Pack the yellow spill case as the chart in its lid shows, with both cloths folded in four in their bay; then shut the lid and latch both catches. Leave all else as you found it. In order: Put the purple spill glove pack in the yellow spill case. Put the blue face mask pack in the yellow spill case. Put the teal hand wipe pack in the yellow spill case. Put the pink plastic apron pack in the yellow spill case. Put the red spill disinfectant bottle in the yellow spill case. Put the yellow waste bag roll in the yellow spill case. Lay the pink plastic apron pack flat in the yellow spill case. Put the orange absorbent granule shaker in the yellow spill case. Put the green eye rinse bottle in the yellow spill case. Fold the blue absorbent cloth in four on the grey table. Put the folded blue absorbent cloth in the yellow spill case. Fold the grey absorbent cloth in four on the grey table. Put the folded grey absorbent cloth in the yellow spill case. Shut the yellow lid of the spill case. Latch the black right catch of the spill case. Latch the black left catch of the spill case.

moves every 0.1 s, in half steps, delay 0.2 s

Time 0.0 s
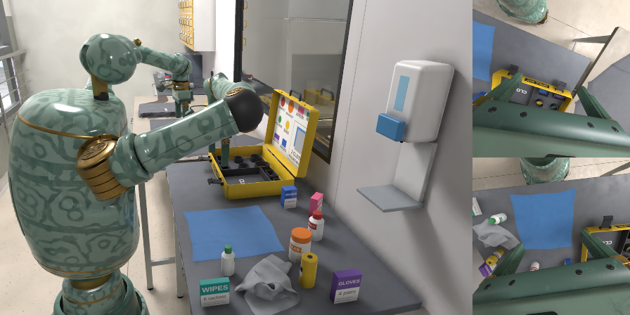C522 R487605500499600499461500592110e504547430 L446601586500600500461500592110e375533592

hold
B502498497
B506492489
B511485478
L504498495 B516479469
R504500495 B519475463
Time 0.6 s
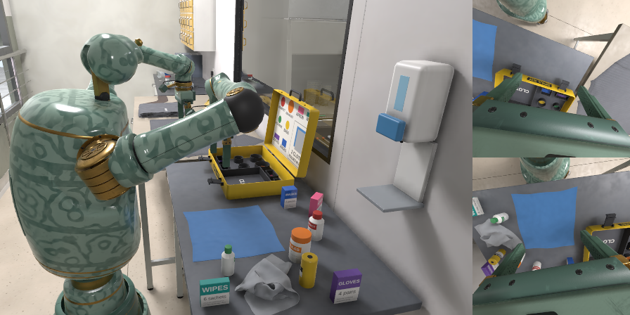C522 R490605497499600499463501593110e505547427 L451601584500600500463500593110e378533592

B520473460
B520473461
B519475464
B516479470
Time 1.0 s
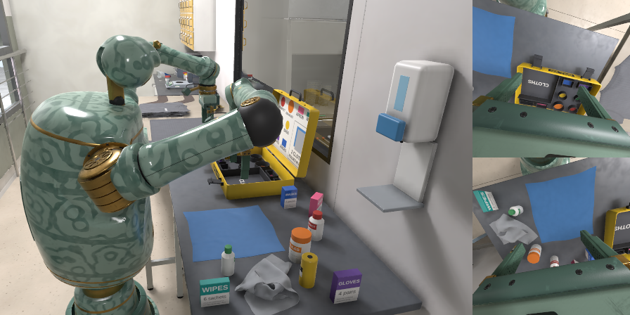C522 R505605478499600500474500597110e511547408 L476601569500600500474500597110e403533586

B511486480
B505494491
hold
hold
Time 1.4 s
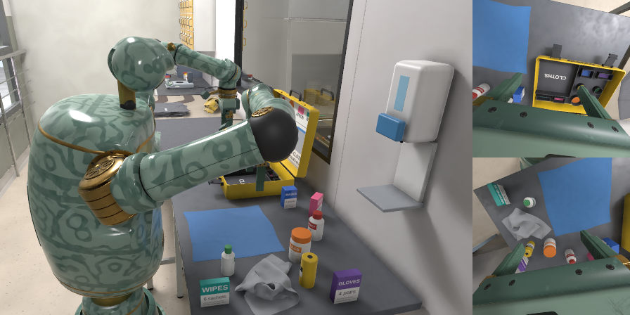C522 R514605463499600500482500598110e515547392 L492601557499600500481500598110e423533578

hold
hold
hold
L497498507499498497500
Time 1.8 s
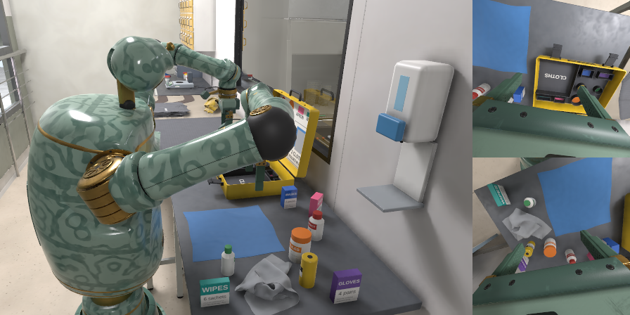C522 R514605464499600500482500598110e515547392 L492601557500600500481500598110e424533578

L497500518499492497500
L497500529498488495500
L495502539495482491500
L491508546493478491500
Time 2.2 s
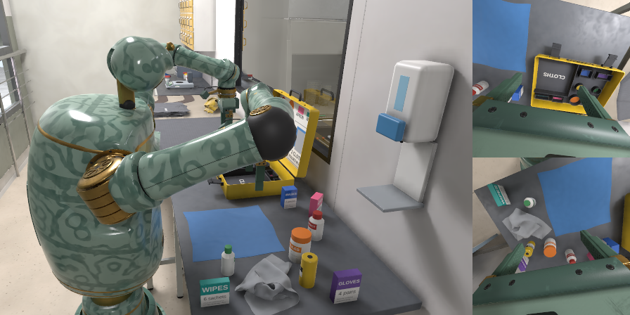C522 R514605464499600500482500598110e515547392 L491601560501600499477501597110e422534579

L491516553491476490500e461554527
L493524553488476488500e461570531
L497534549485474489500e468578530
L503546540484474491500e478586527
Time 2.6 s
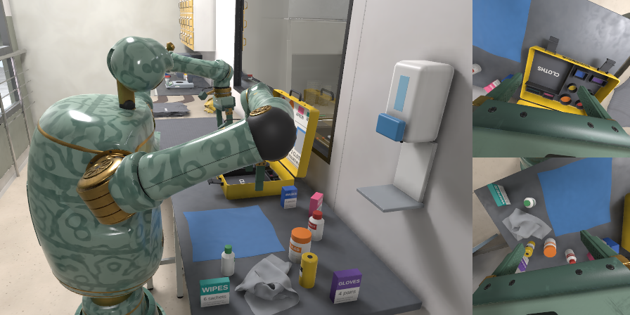C522 R514605464499600500482500598110e515547392 L490603570510599493462510592110e414543584

L510558528483478493500e494596526
L522566514483482495500e508604523
L537572494484488497500e527602518
L552572474486494498500e549600512
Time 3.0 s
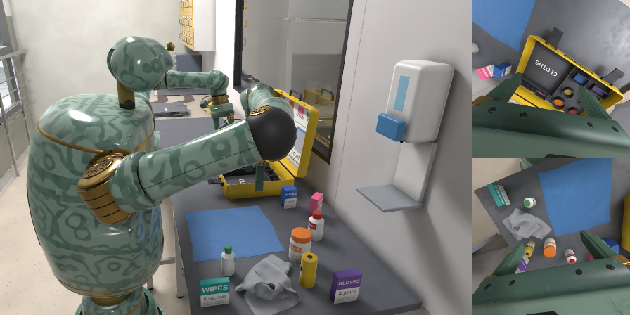C522 R514605464499600500482500598110e515547392 L492614578519597483448525582110e409562590

L566566456487500499500e568588504
L578554437492506499500e584574496
L583542426500510500500e598556489
L587530417507514499500e605538481
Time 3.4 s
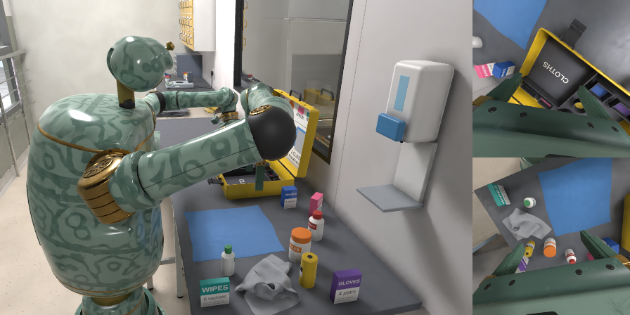C522 R513605464499600500482500598110e515547392 L504629572520594473446534577110e419583592

L587516417512516498500e609522474
L584502418517518496500e606500469
L575490425522516494500e599484466
L569480434525516493500e592472463
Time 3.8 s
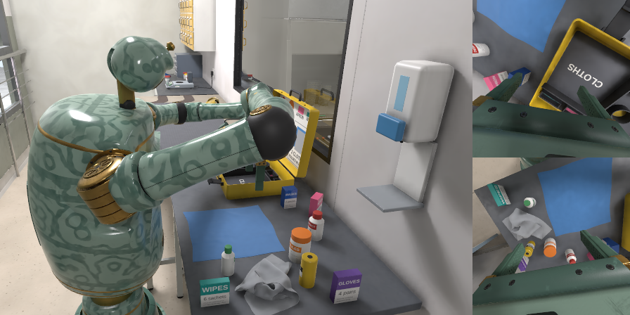C522 R514605464499600500482500598110e515547392 L523634555517595475454530584110e442592588

L562476441527514492500e581464462
L552474453527512492500e567462463
L543472464525510493500e553462466
L535472473521508491500e540466471
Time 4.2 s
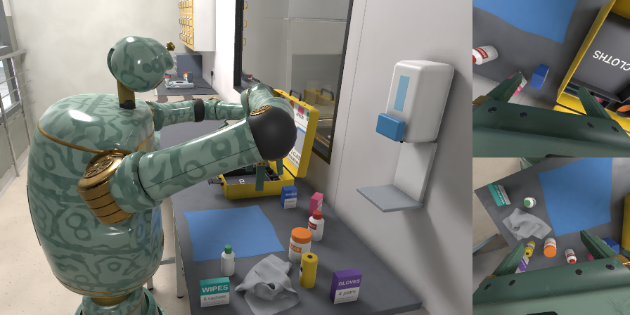C522 R514605464499600499482500598110e515547392 L538631541519598492465514593110e462587581

L526476480516506492500e529472477
L516484487511504494500e520480484
L509490493508502497500
L503496499503500499500
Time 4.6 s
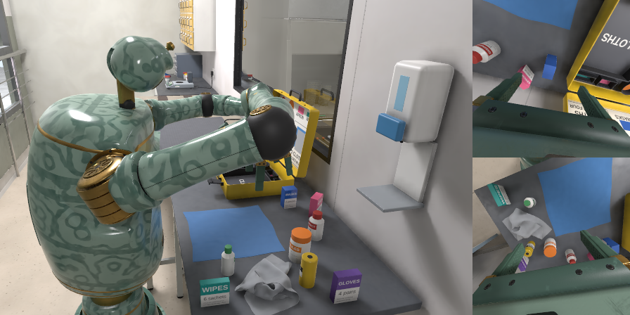C522 R514605464499600500482500598110e515547392 L545626536524597506471502596110e472580574

hold
hold
hold
hold
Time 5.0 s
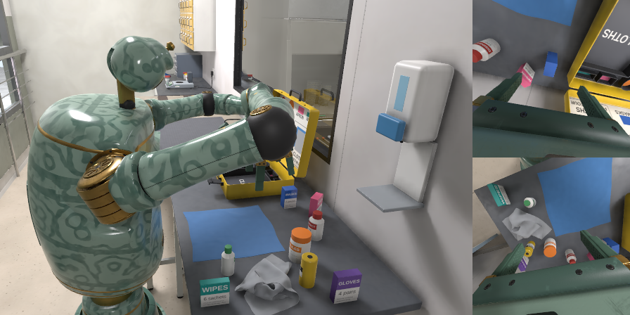C522 R514605464499600500482500598110e515547392 L546625536525597508471500596110e473578573

hold
L498498499
hold
L499498497
hold
L498498499
hold
R502500496
R510502491501500498493 L500500500500500500496
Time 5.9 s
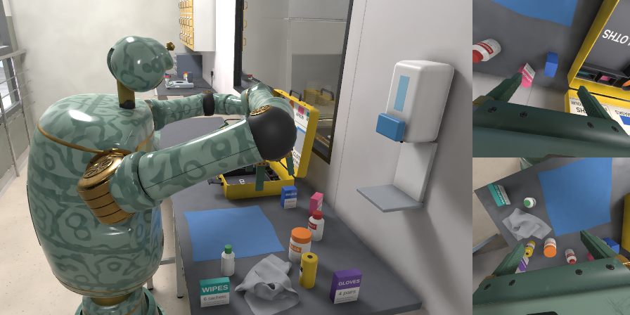C522 R514605464499600500482500598110e515547392 L546625535525597507471500596110e473578573

R524508480 L500502500
R538512466501498498493 L500504500500500500495
R553516457500498496500 L500504500
R563520448500500494493 L501506498500500500494
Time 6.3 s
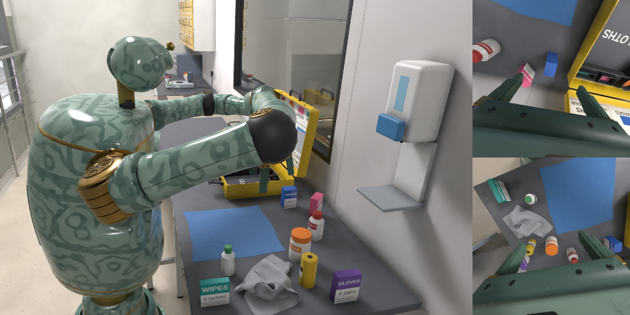C522 R517606461500600500481500598097e515547389 L546625535525597507471500596102e473578573

R567522444500500494500 L503508499
R567522444500498494494 L502510501500500500492
R567522444500498494500 L502512501
R566520445501500492493 L502514501500500500492
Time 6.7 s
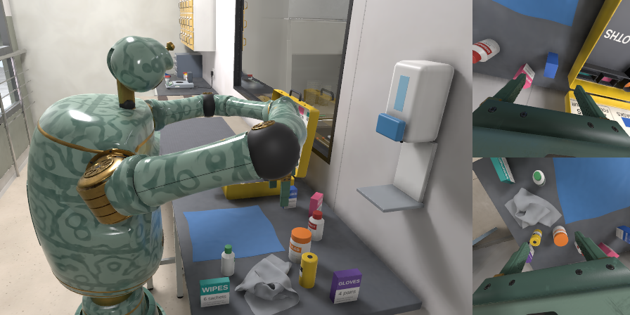C522 R531611450503600501480500598084e515550380 L546627535525597507471500596088e474579573

R564520445501500492500 L502514501
R567520444500498494493 L504514502500500500493
R566520445500498494500 L504514502
R566522445500500494494 L502512501501500498496
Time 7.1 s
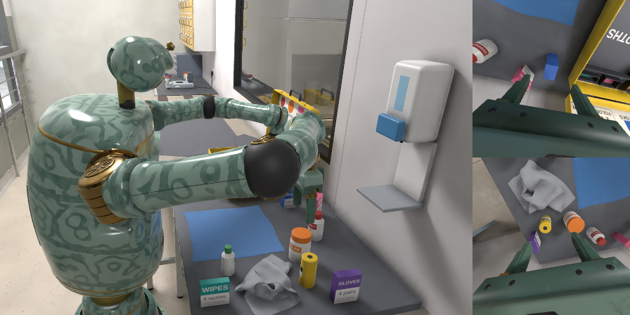C522 R544615439508600502480500598077e514554371 L547630536524597507471500596080e474581572

R564526446500500494500 L502510501
R559534453500498494494 L502508501500500500497
R554544464 L500508500
R547556476499500497497 L500506500
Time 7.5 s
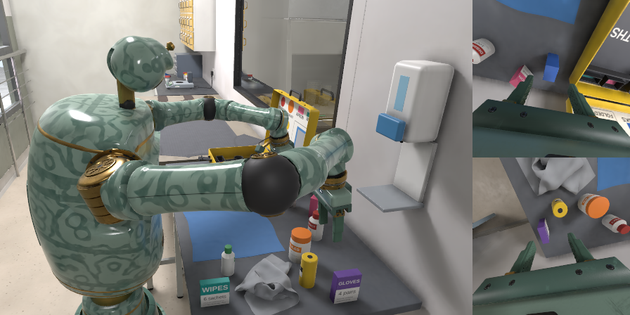C522 R561621426512599503479500598058e513558366 L548633536525597507471500596066e474582572

R534552486 L499504502
R520538493
R510520498
R503506499
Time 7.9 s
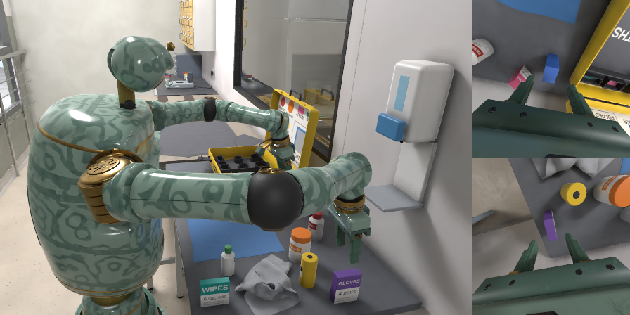C522 R570632422513599503478500598055e515564366 L548635536525597507471500596066e474583572

R500500500
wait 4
R498496499
hold
hold
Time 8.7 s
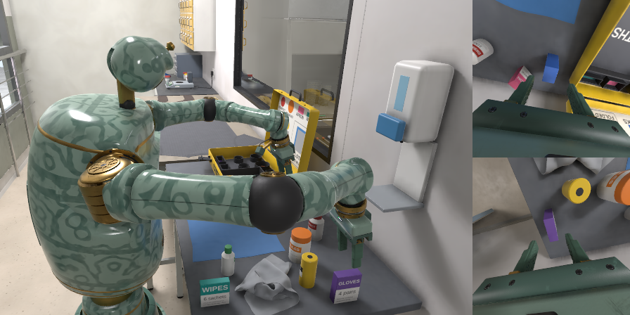C522 R571634421513599503478500598055e516566367 L548634536525597507471500596066e474583572

R497502501 L500502500
R497518501 L504518500
R499536502 L511534500
R502554501 L514554502
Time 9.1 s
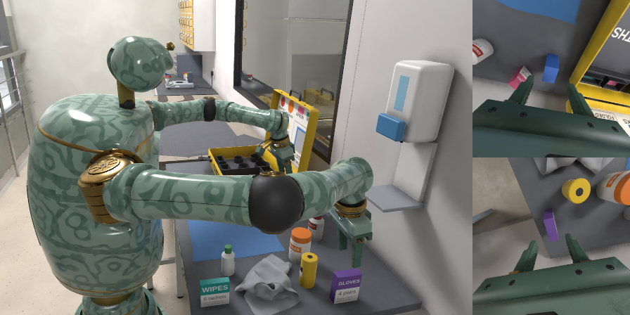C522 R571634421514599503478500598055e516566367 L548635536525597507471500596066e474583572

R502564501502498501500 L516564503
R504562502 L516562504
R506550502501500498500 L512550503
R504534502 L508536501
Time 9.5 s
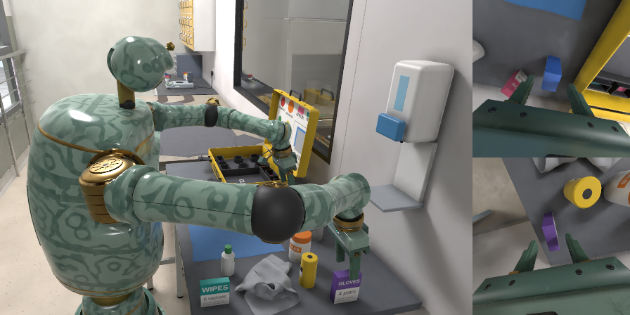C522 R571643422513599503478500598055e517572368 L551644536524597507471500596066e476589569

R502520501 L504520502
L500508500
hold
hold
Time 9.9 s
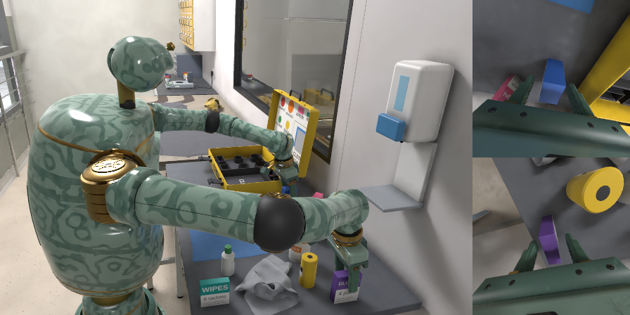C522 R572653422514599503478500598055e517577369 L554654537524597507471500596066e477594567

hold
R498500499500500500495 L500500500500500500495
hold
R500498500500500500495
R500498500 L498498499500500500495
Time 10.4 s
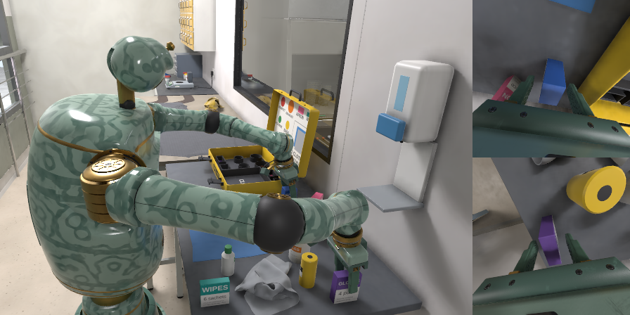C522 R572654422514599503478500598050e517577369 L554654537525597507471500596066e477594567

R498498499500500500495
L500498500500500500495
R500498500500500500495
L498498499500500500495
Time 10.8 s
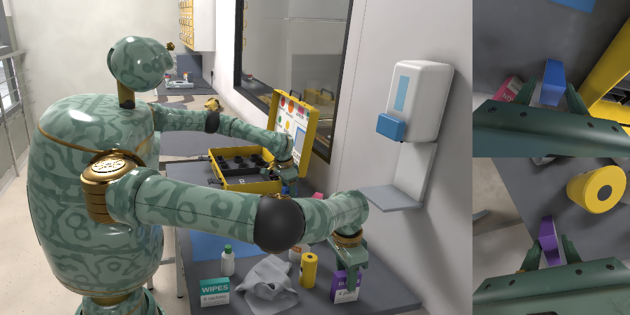C522 R572654422514599503478500598040e517577369 L554654537525597507471500596056e477594567

R497500501500500500495
L499498502500500500495
R498498499500500500495
L498498499501500498495
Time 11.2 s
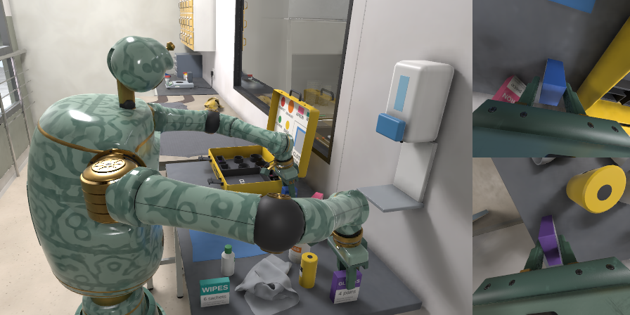C522 R572654422513599503478500598030e518577369 L554654537524597507471500596046e477594567

R500498500500500500495
L498500499500500500495
R500500500500500500495
L500500500500500500495
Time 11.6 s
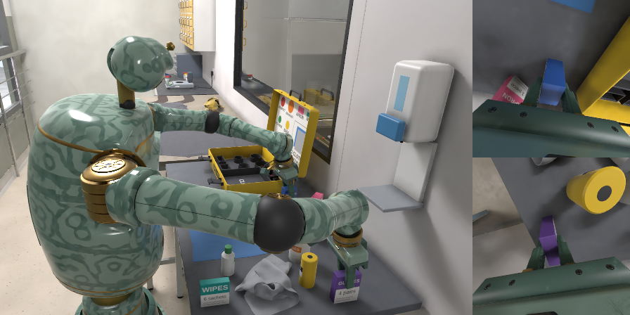C522 R572654422513599503478500598024e518577369 L554654537525596508471500596036e477594567

hold
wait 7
R500494500 L500494500
R500484500 L500486500
R498468499 L500472500
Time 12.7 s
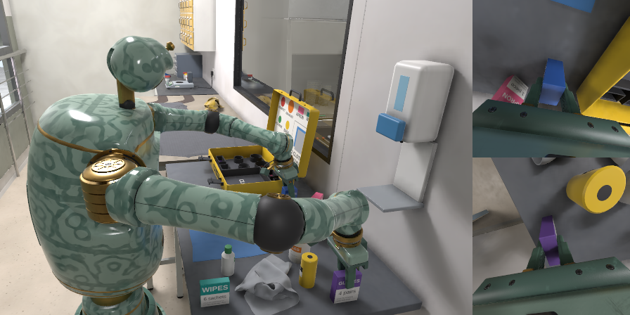C522 R572654422513599503478500598024e518577370 L554654537525597507471500596033e477594567

R498454499 L498460499
R498442499 L498448499
R498434499 L500440500
R498432499 L500438500
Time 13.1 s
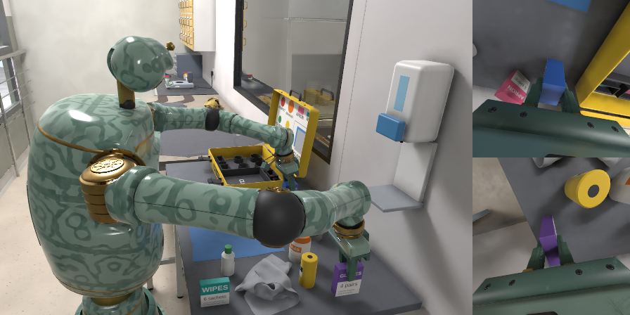C522 R572646422514599503478500598024e517574369 L554648537525596507471500596033e477591568

R497434501 L498438499
R497436503500502500500 L500438500
R495442507500504500500 L499440502
R489458517500512500500 L495450502499506502500
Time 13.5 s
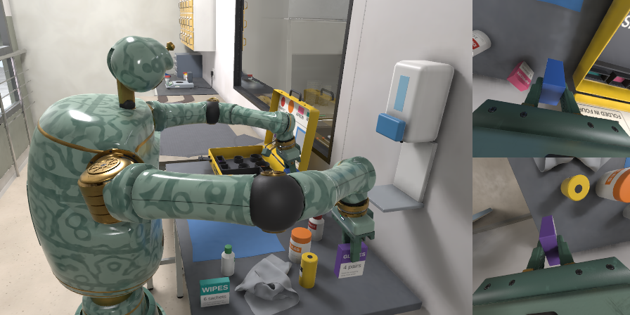C522 R572632422514599503478500598024e516566368 L554634537525596507472500596033e477585569

R484476528500522500500 L490462504499514502500
R480488537500528500500 L485478509500520500500
R476496542500530500500 L481492514500526500500
R473500543500532500500 L479498515500530500500
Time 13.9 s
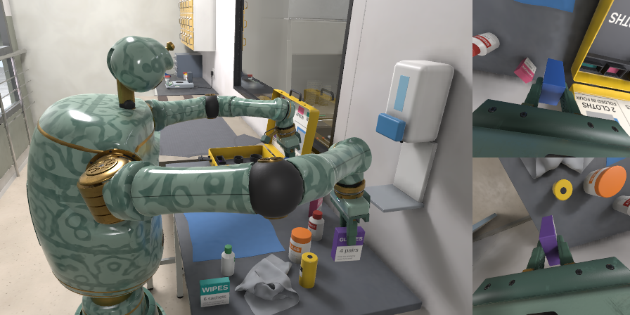C522 R570624426514599502490500599024e516561369 L553625538525597505478500598033e477580570

R473500543502534501500 L477500514500530500500
R475500544502534501500 L478500512500530500500
R475500544500532500500 L478500512500530500500
R475500544501532498500 L478500512500530500500
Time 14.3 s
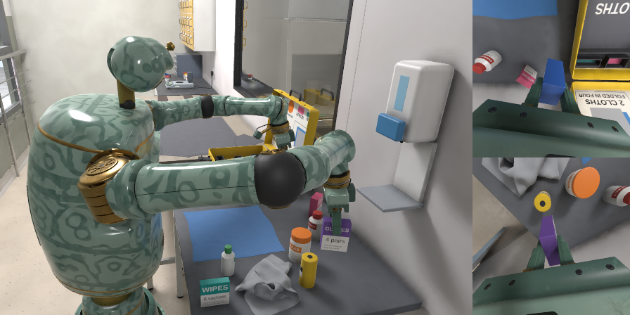C522 R564624436514599498515500599024e517560375 L548624541526597500500500600033e471581575

R472498545501532498500 L478498512499532502500
R472498545502532501500 L477498514499532502500
R475500544502532501500 L477498514500530500500
R473500543500532500500 L478500512500530500500
